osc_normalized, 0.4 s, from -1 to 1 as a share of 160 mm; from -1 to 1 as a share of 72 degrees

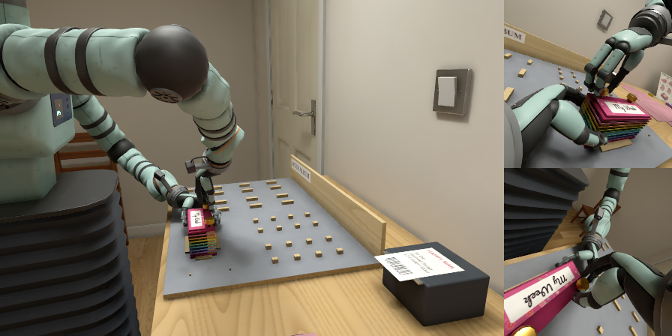R 382 -86 93, 1 -2 -100, -20 98 -2, 30, tips 13 18 104, 20 61 105, 5 60 105. L 362 -72 45, -11 -93 -34, -99 11 1, 58, tips 13 -4 104, 18 -74 105, 3 -74 105. Base. Camera 271 -861 392, 27 93 -27, 96 -29 -4

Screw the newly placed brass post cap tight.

[-0.003, 0.000, 0.004, 0.003, 0.008, 0.636, 0.25, 0.000, 0.000, 0.000, 0.000, 0.000, 0.000, 0.000, 0.000, 0.000, 0.001, -0.003, -0.001, 0.000, 0.000, 0.000, -0.42, 0.000, 0.000, 0.000, 0.000, 0.000, 0.000, 0.000, 0.000, 0.000, 0.000, 0.000, 0.000]
